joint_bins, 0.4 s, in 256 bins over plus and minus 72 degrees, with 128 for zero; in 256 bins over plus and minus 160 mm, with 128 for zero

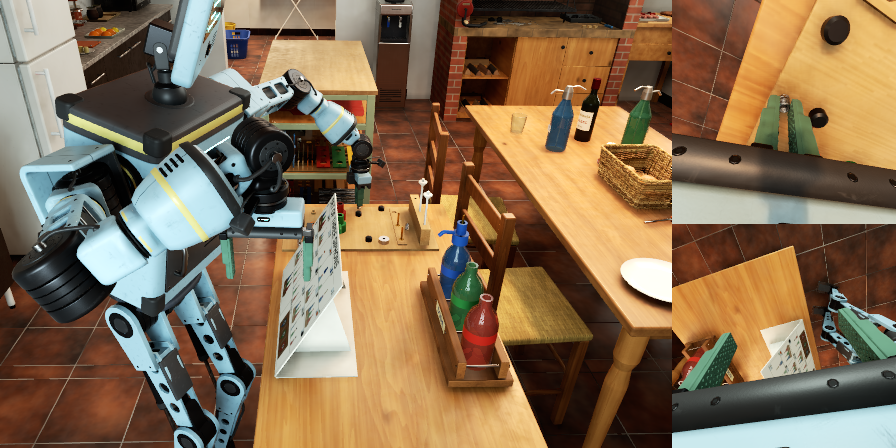R joints 114 54 -72 103 104 -115 -56, 421 -298 444, 0 -1 -100, -94 -34 0, 110. L joints 64 92 -97 74 108 -48 11, 230 705 40, 0 -2 -100, 60 -80 2, 11. Torso joints 500. Base. Camera 771 -914 941, -31 81 -50, 93 37 2

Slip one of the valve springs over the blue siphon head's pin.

128 128 128 128 128 128 128 255 132 134 136 138 119 118 137 0 128 128 128 128
